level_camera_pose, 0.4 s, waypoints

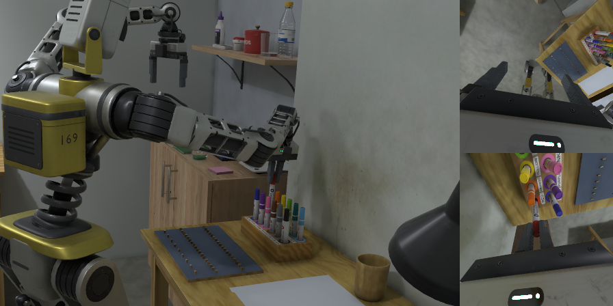R 162 473 1676, -8 98 20, -93 0 -38, 13. L -184 200 1764, 0 100 0, 81 0 -58, 110. Base. Camera 1400, 1 23 97, 100 -6 0
R540618669492598520407500462013 L454550691500600500581500442110 B500500500

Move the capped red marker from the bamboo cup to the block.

R541619669494598516408501462000
